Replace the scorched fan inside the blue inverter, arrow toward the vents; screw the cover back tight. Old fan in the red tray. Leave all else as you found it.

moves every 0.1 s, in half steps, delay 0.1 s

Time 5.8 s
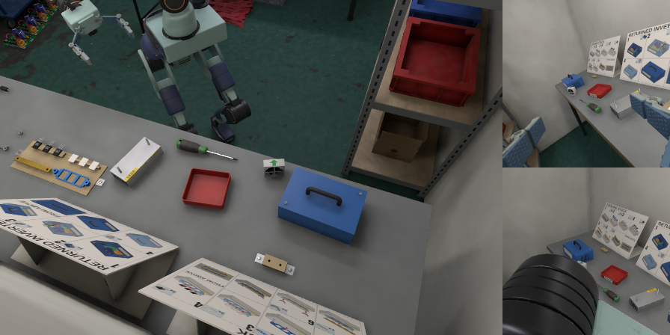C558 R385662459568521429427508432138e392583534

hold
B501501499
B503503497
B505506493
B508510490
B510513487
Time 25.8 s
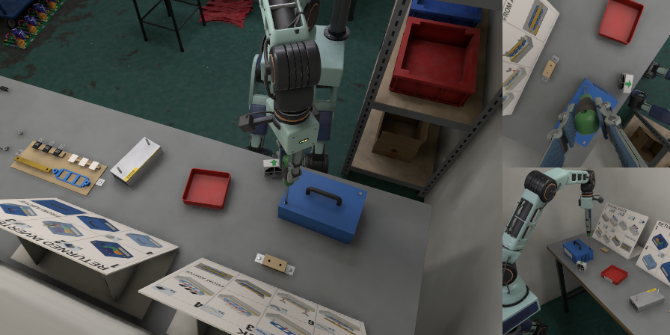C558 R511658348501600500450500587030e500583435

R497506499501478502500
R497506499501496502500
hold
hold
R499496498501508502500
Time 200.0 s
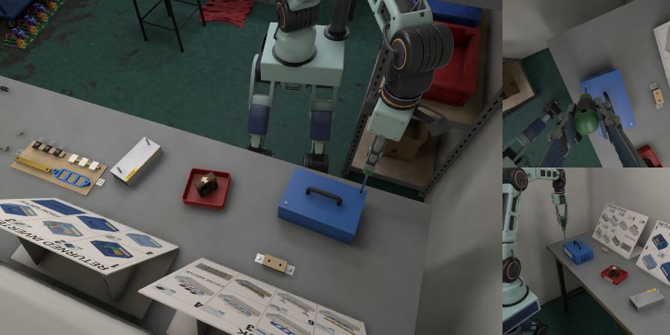C558 R557657353500600500455500411030e538578439

R500500496500388500500
R501500497500386500500
R501500497500386500500
R504498498498386501500
R503500496498384501500
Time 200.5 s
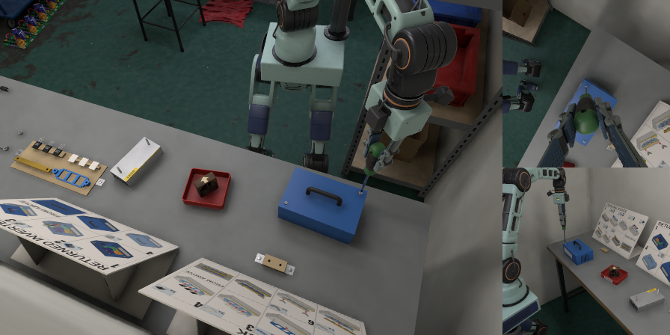C558 R558656353500600500550500413030e534578437

R504500498500386500500
R504500500500388500500e480506490
R504500500498388501500
R503500501498384501500
R504500503500386500500
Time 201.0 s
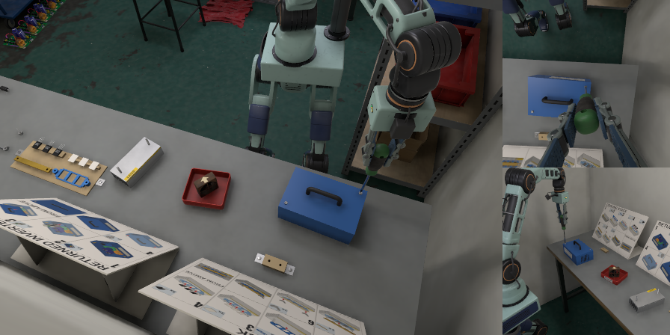C558 R559656352500600500600500505030e529579435

R504500503500388500500
R504500503500386500500
R502500504500386500500
R502500504498384501500
R500500504498386501500
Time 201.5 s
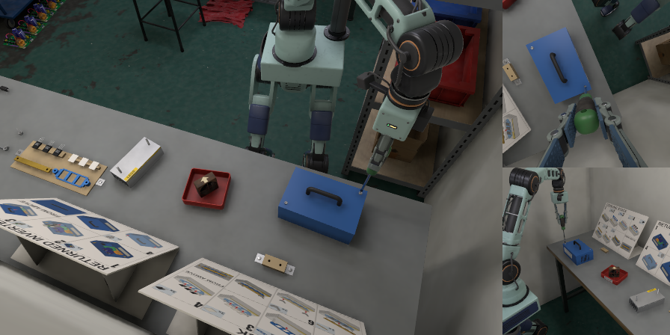C558 R560656353500600500542500591030e525580434

R500500504500388500500
R497500504500386500500
R497500504500386500500
R497500504500386500500
R498502501498394501500e474510488
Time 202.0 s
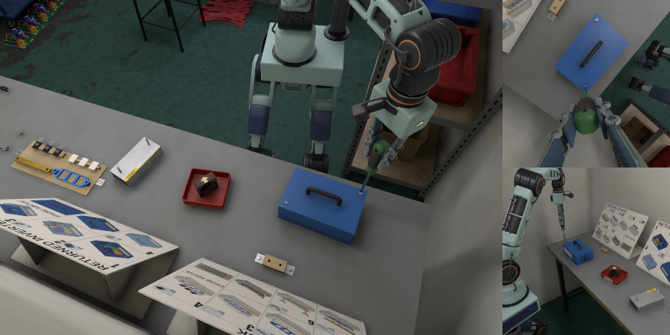C558 R559656354500600500439500579030e520581432

R498508501500432500500
R498512501500484500500
R502508499500546500500
R504508498502594499500
R503506496502612499500
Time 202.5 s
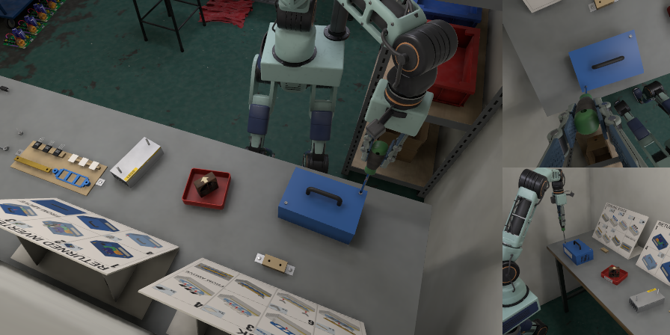C558 R559658354500600500415500552030e517582431

R503506496502616499500
R503506496503620501500
R503506496503618501500
R501506497501618502500
R499506498500618500500
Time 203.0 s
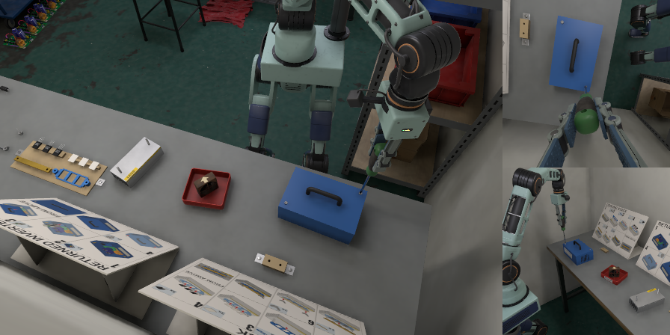C558 R560658353500600500506500600030e523581433

R498506496502620499500
R498506496502620499500
R497506499503616501500
R497506499502616499500
R496506500502618499500
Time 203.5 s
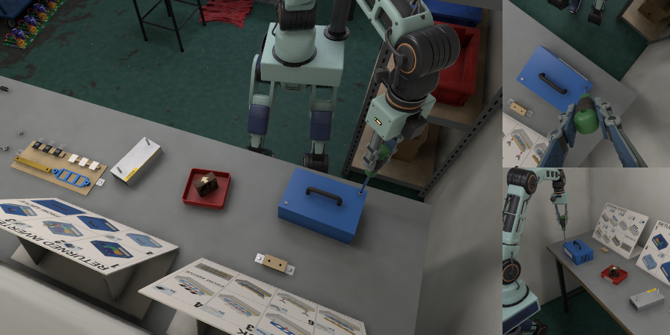C558 R559658352500600499592500540030e528580435

R497506499503618501500
R498506501503616501500
R496506502502618499500
R497506504502620499500
R499506503502618499500
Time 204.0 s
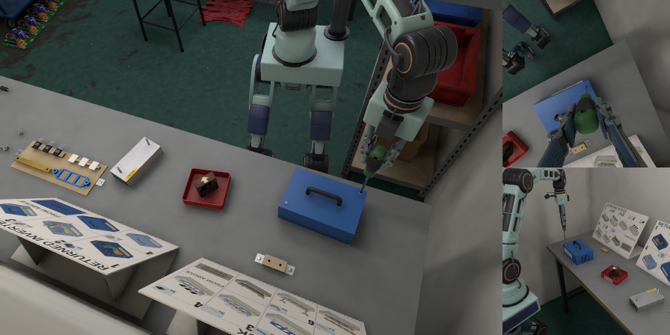C558 R558658352500600500577500436030e533579436

R500506504502616499500
R500506504502618499500
R502506504502618499500
R502506504502610499500
R501506502500568500500
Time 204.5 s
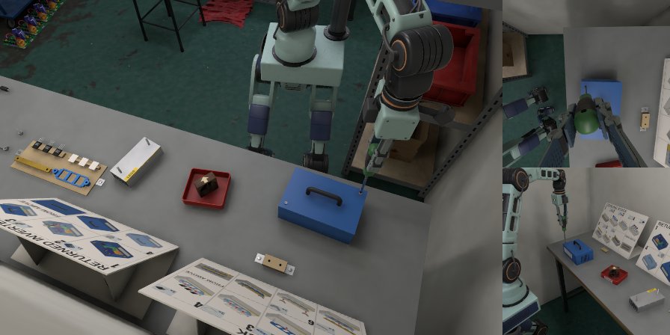C558 R557658353500600500477500403030e537578438

hold
hold
hold
R502498499500496500500
R501490497500484500500
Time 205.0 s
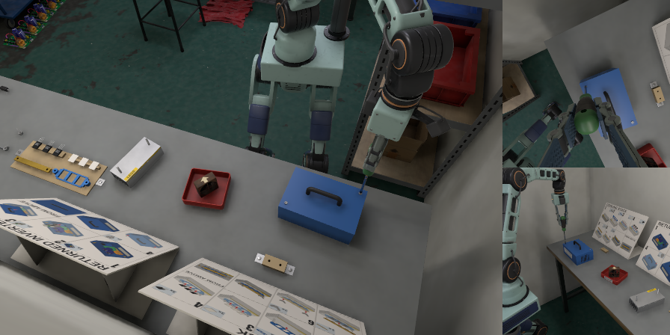C558 R557658354500600500450500414030e538578439

R501488497500446500500
R499494498500406500500
R499500498500390500500
R501500497500386500500
R503498496498386501500
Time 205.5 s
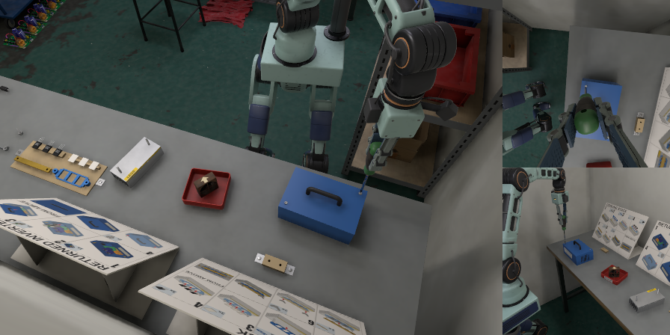C558 R558657353500600500510500400030e536578438

R503498496498386501500
R503500496500384500500
R504500498500386500500e478504491
R504500498500384500500
R503500501500386500500
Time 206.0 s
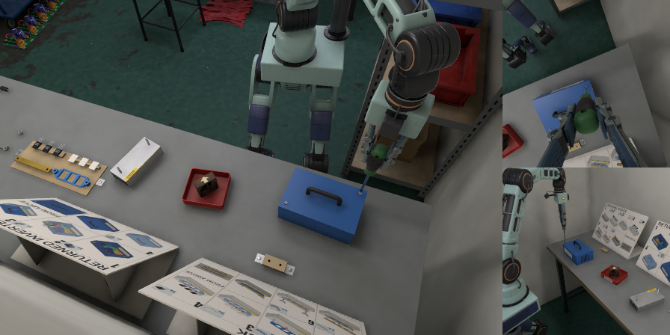C558 R558657352500600500593500463030e532579436

R505500502500386500500
R504500503500388500500
R502500504500388500500
R502500504500388500500
R504500503498386501500
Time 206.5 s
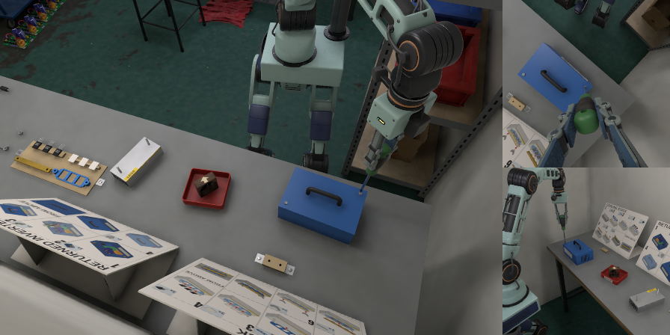C558 R559657353500600500576500565030e527580434

R502500504498386501500
R500500504500386500500
R499500503500386500500
R499500503500386500500
R497500504500386500500
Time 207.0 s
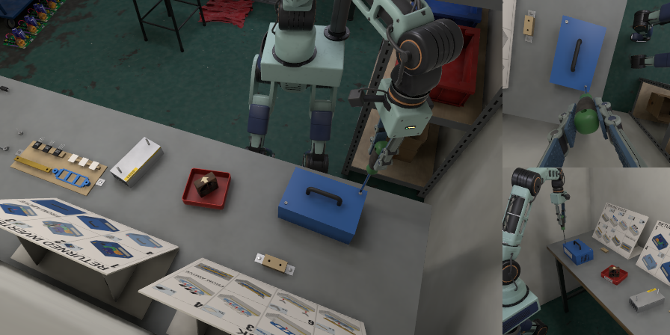C558 R560657353500600500478500598030e522580433

R496500502500386500500
R496500502500394500500
R498506501500432500500
R500514500500486500500
R502512499500546500500
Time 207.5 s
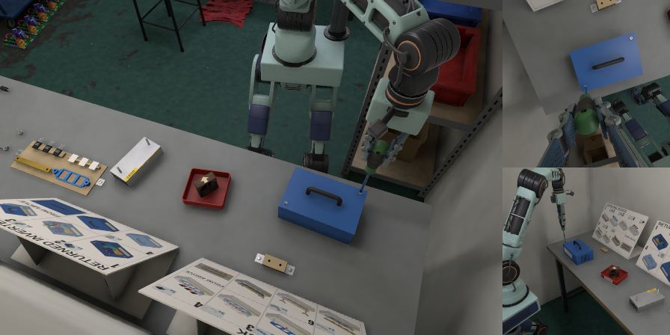C558 R559657354500600500408500540030e517582431

R502508499500592500500
R504506498502612499500
R503506496502618499500e517496503
R503506496502618499500
R501506497502618499500
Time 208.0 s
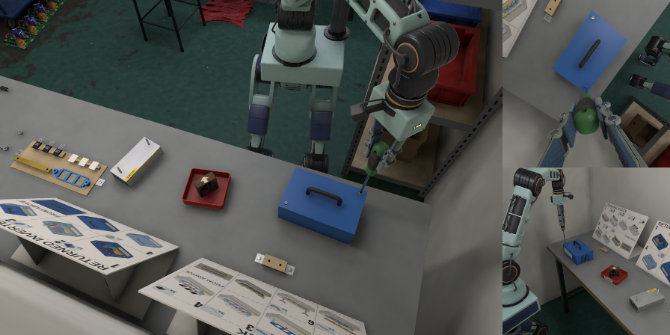C558 R560658354500600500463500593030e521581433

R501506497503618501500
R500506496503618501500
R498506496503618501500
R497506499502618499500
R497506499502618499500
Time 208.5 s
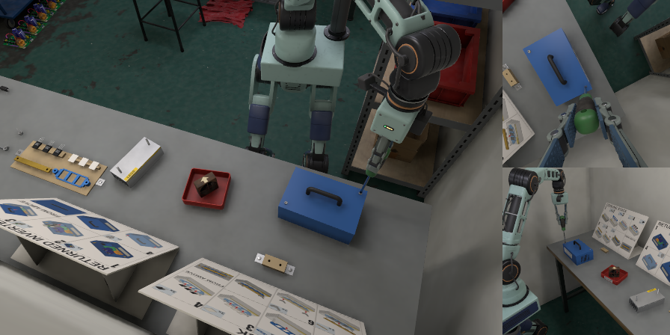C558 R559658352500600500566500575030e527580434

R497506499503616501500
R497506499503618501500
R496506502502620499500
R496506502502618499500
R498506501502618499500
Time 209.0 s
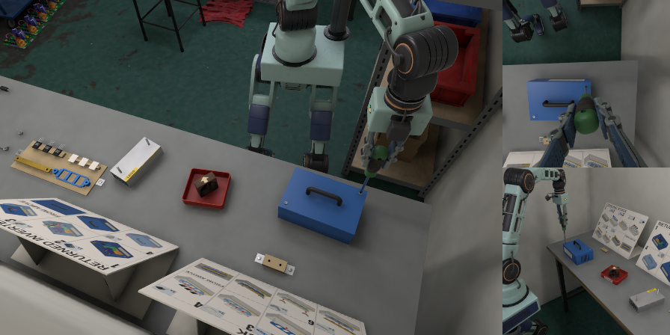C558 R558658352500600500597500475030e531579436

R499506503503618501500
R499506503502616499500
R497506504502616499500
R500506504502618499500
R502506504502618499500
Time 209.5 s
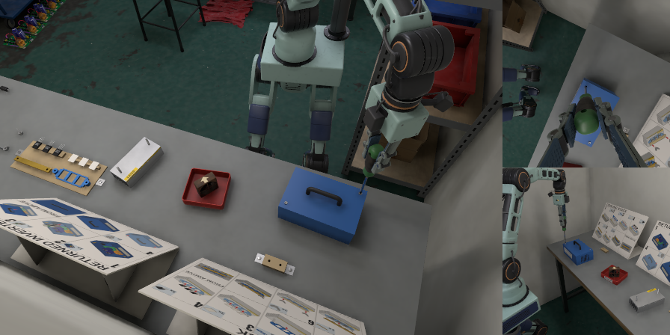C558 R557658353500600500521500402030e536578438

R502506504502610499500
R501506502500570500500
hold
hold
hold
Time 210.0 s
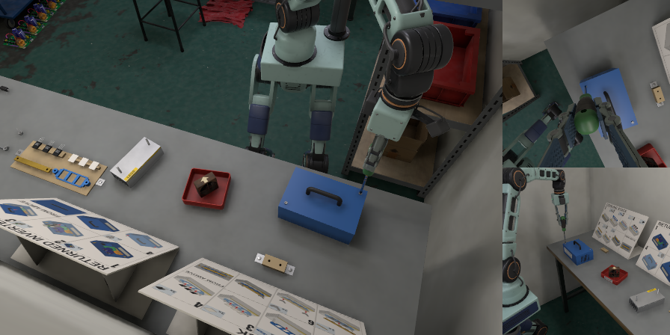C558 R557658354500600500450500414030e539578439

R502496499500496500500
R502490499500484500500
R501488497500444500500
R498494496500406500500
R500500496500390500500
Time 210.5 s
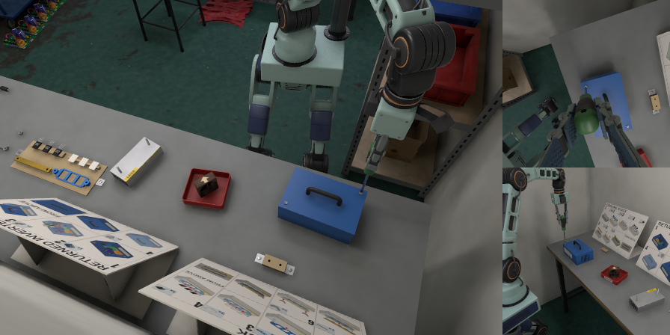C558 R558657353500600500468500405030e538578439

R501500497498384501500
R504498498498386501500
R504498498500386500500
R503500496500386500500e479504488
R503500496500386500500
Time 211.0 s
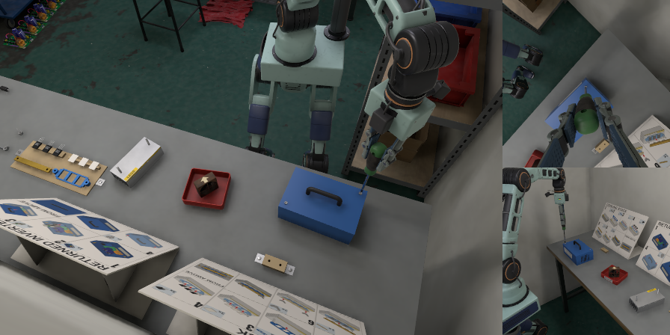C558 R558656353500600500568500427030e534579437

R503500501500388500500
R505500502500386500500
R503500501498384501500
R503500501498386501500
R504500503500384500500
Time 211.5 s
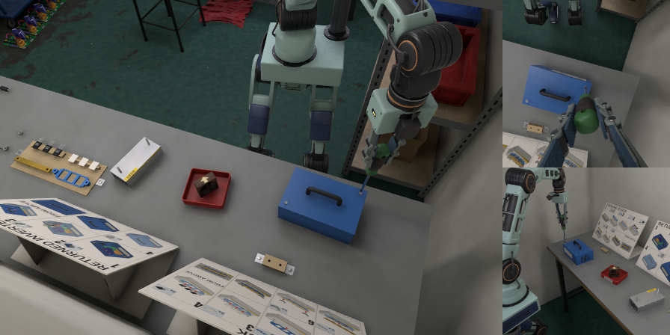C558 R559657352500600500597500526030e529579435

R504500503500384500500
R501500502500386500500
R500500504500386500500
R500500504500386500500
R500500504500388500500
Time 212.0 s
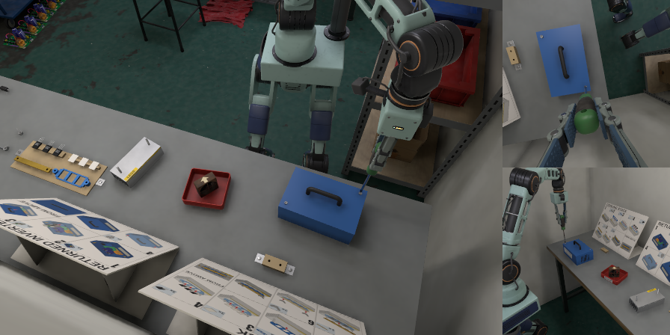C558 R560657353500600500521500598030e525580434

R499500503500386500500
R497500504498386501500
R496500502497386499500
R496500502500394500500e472510489
R498508501500432500500
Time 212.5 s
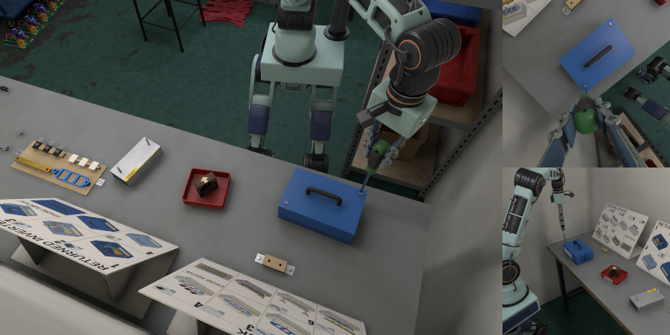C558 R559657354500600500423500564030e519581432

R500514500500486500500
R503508501500546500500
R504508498502594499500
R503506496502614499500
R503506496502616499500
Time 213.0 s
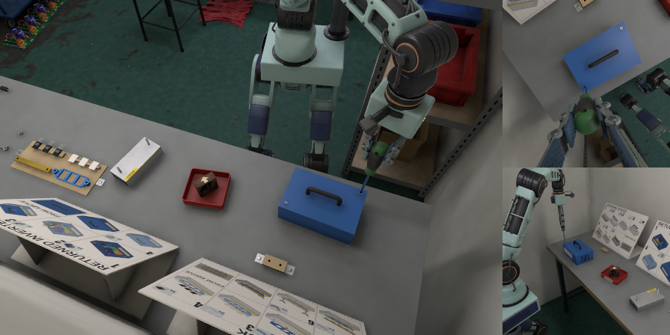C558 R559658354500600500427500569030e519581432

R503506496503618501500
R503506496503620501500
R501506497500618500500
R499506498500618500500
R498506496502618499500
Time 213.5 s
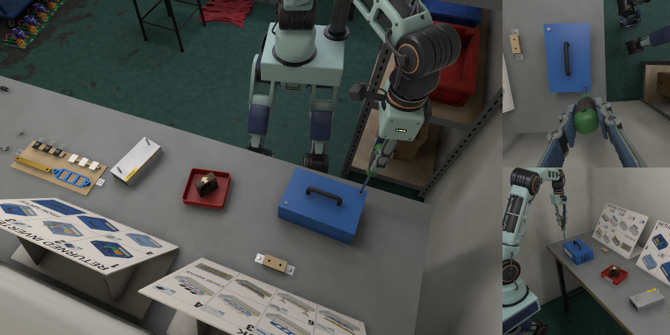C558 R560658353500600500528500596030e525580434

R498506496502616499500
R499506498502618499500
R497506499503618501500
R497506499502618499500
R496506502502618499500
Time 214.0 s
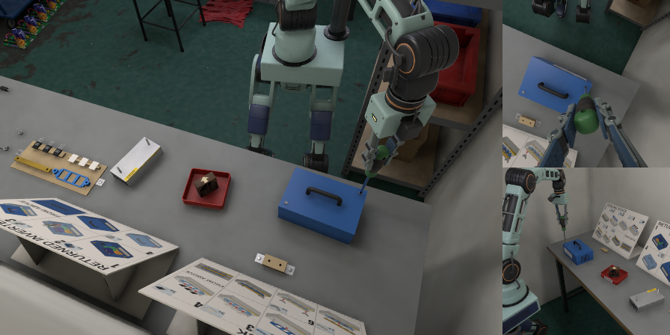C558 R559658352500600500598500519030e530579435

R496506502502618499500
R498506501502618499500
R499506503502616499500
R499506503502618499500
R499506503502616499500
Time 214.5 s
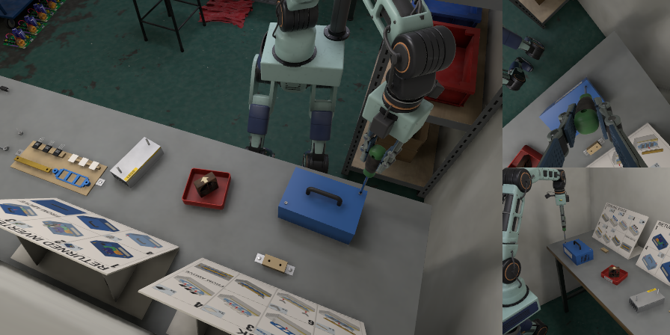C558 R558658353500600499560500420030e534578437

R499506503502618499500
R502506504502618499500
R502506504502610499500
R503506501500568500500
hold
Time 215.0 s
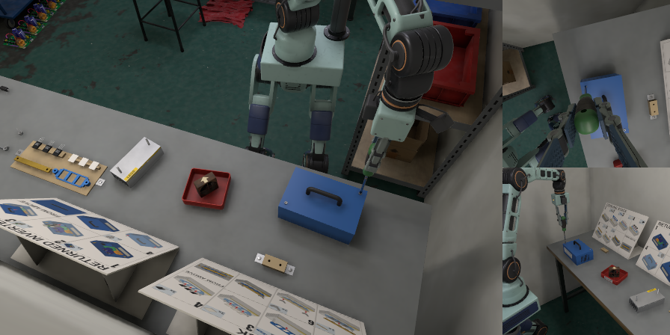C558 R557658353500600500459500409030e538578439

R500506500500506500500
hold
hold
R502496499500494500500
R501488497500482500500
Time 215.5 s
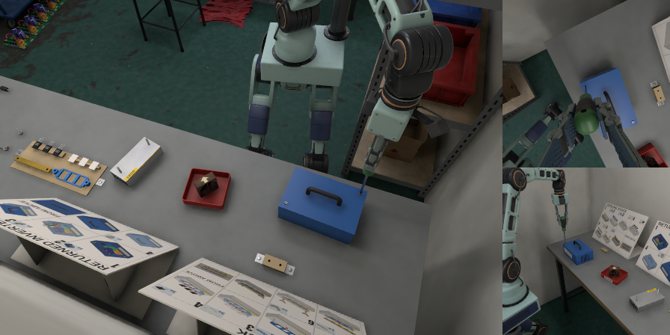C558 R557658354500600500449500414030e539578439

R501488497500444500500
R499496498500406500500
R500500496500388500500
R500500496500388500500
R503500496498386501500
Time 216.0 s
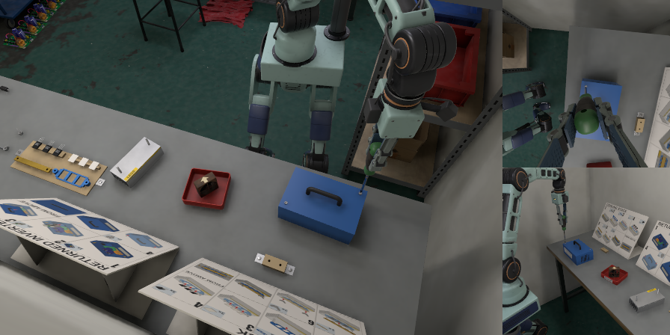C558 R558657353500600500509500400030e537578438

R504498498498386501500
R504498498500386500500
R502500499500386500500
R502500499500386500500
R504500500500386500500
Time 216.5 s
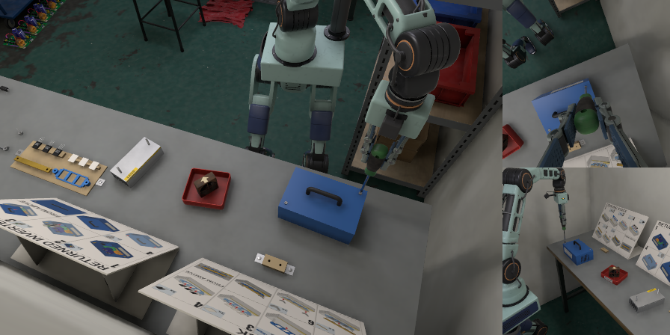C558 R558657352500600500593500463030e533579436

R504500500500386500500e479504492
R504500503500384500500
R502500504500388500500
R504500503500384500500
R502500504498386501500
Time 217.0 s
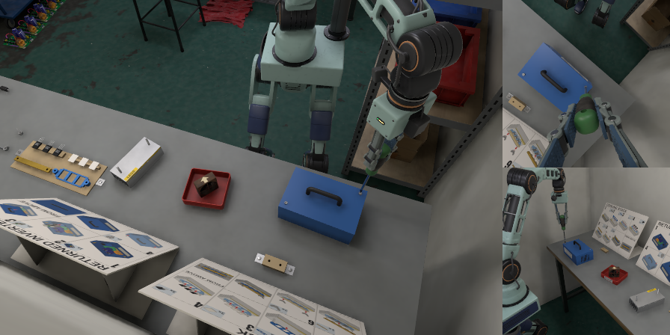C558 R559657353500600500576500565030e528580434

R502500504497386499500
R500500504500386500500
R499500503500384500500
R499500503500386500500
R497500504500388500500
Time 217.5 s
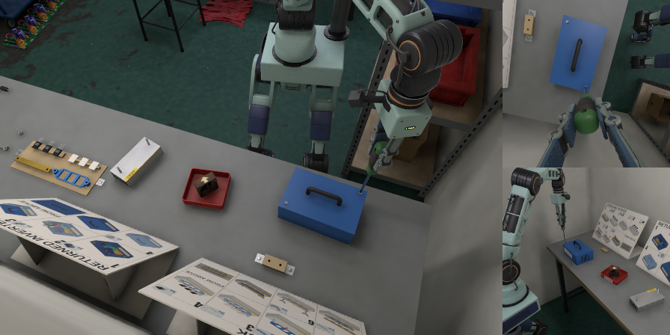C558 R560657353500600500477500597030e523580433

R497500504500384500500
R496502502500392500500
R498506501498434501500
R500512500500486500500
R502510499500546500500
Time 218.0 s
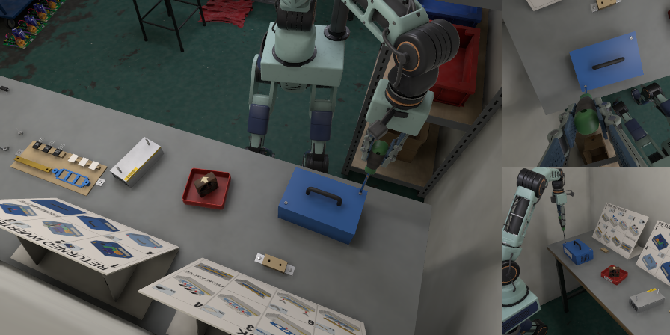C558 R559658354500600500408500540030e518581432

R504508498500594500500
R504506498500614500500
R503506496502618499500
R501506497502616499500
R501506497502618499500
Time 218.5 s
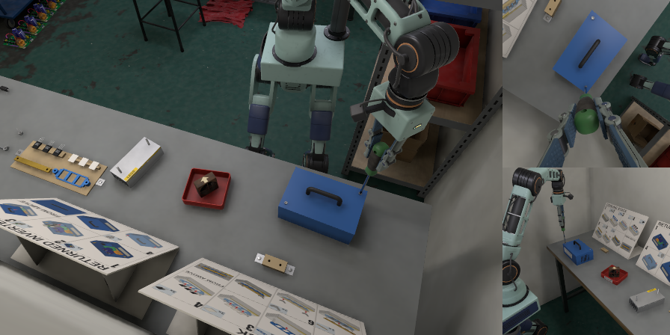C558 R560658354500600500463500593030e522580433

R501506497503618501500
R500506496503618501500
R498506496503618501500
R497506499502616499500
R497506499502616499500
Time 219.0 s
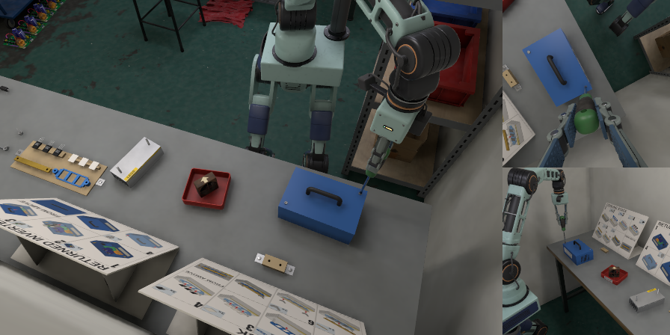C558 R559658352500600500567500574030e528580434

R497506499503618501500
R497506499503616501500
R498506501502618499500
R496506502502618499500e511500504
R498506501502618499500
